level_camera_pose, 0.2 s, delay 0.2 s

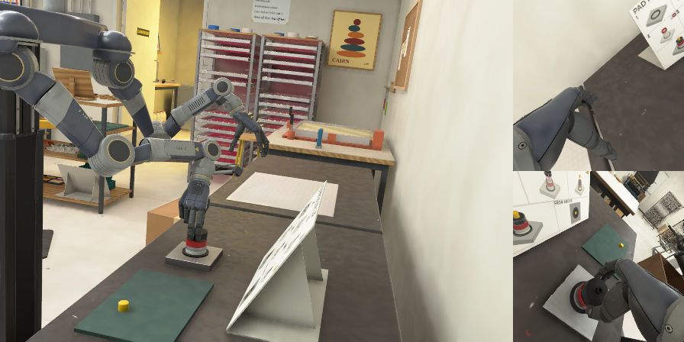R -118 463 1245, 0 100 0, -9 0 -100, 53, tips 14 12 124, 24 80 125, 6 80 125, -10 43 56, -22 42 51. L -2 283 1609, 0 100 0, -96 0 27, 96, tips 15 12 123, 21 -106 124, 4 -106 125, -13 -107 122, -28 -104 102. Base. Camera 1286, 2 21 98, 99 -11 0
R471616561500600500491500400053t500500500i500500500m500500500r500500500l500500500 L500571652500600500404500527096t500500500i500500500m500500500r500500500l500500500 B500500500

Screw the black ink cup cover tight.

R471616561500600500558500418063t500495500i500507500m501507500r500498506l501497505
